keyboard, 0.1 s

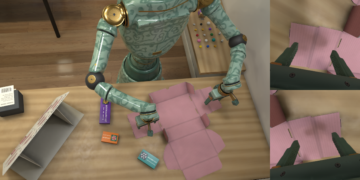R 138 1175 350, 8 100 1, -93 8 -35, 79. L 519 1173 493, -8 100 -5, -93 -9 -35, 79. Base. Camera 1243, 6 91 42, 100 -7 0

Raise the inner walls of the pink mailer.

R> a12 f11 w2 L> d8 f11 w9
